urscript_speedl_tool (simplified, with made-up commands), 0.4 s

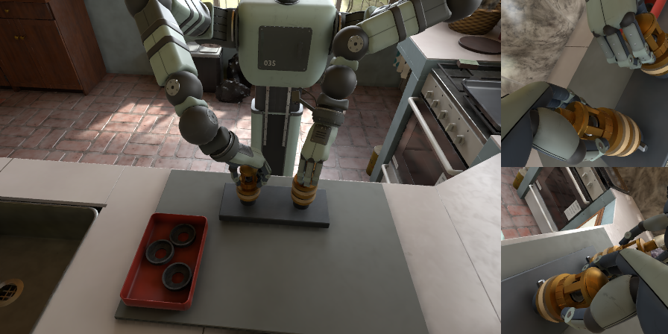R 0 503 492, 0 100 0, 96 0 27, 34, tips 10 17 104, 18 64 105, 3 63 105, -11 59 102. L 131 475 486, 1 100 0, 40 0 91, 35, tips 13 -17 104, 18 -65 105, 3 -64 105, -11 -60 102. Base. Camera 610, 1 69 73, 100 -1 0

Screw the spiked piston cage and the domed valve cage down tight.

right: speedl(in_tool([0.003, 0.000, 0.003, 0.01, 0.01, 2.05]), a=5)
right: rq_move(194)
right: set_thumb([0.004, 0.013, -0.005])
right: set_index([-0.001, -0.003, 0.000])
right: set_middle([0.000, 0.000, 0.000])
right: set_ring([0.000, 0.000, 0.000])
left: speedl(in_tool([-0.006, 0.000, 0.000, 0.00, 0.01, 2.04]), a=5)
left: rq_move(193)
left: set_thumb([-0.002, 0.009, 0.000])
left: set_index([0.000, 0.000, 0.000])
left: set_middle([0.000, 0.000, 0.000])
left: set_ring([0.000, 0.000, 0.000])
set_base([0.000, 0.000, 0.000])
